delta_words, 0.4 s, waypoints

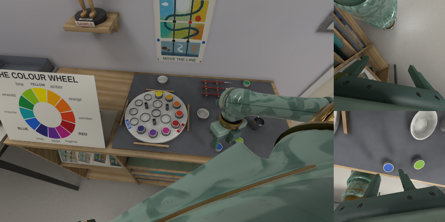R 208 540 230, 6 98 -17, 92 1 38, 50. L -328 723 -56, -3 99 10, -77 4 -63, 110. Base. Head -30 55. Camera 1428, 0 82 57, 100 0 0

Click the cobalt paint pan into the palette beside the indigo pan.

R left 3 down 33 away 2 tipaway 0 B500500500 E501500
